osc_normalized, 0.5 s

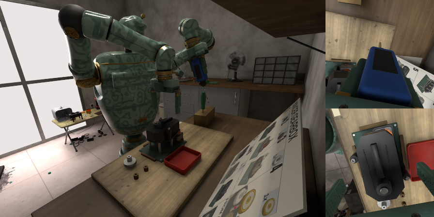R 429 -36 198, -1 0 -100, 98 21 -1, 110. L 433 180 321, 30 6 -95, 93 19 30, 42. Base. Camera 893 -402 390, -76 57 -31, 62 79 -6

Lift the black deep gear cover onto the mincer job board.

[0.004, -0.089, -0.361, 0.000, 0.000, 0.000, -1.00, 0.000, 0.000, 0.000, 0.000, 0.000, 0.000, 0.42, 0.000, 0.000, 0.000]
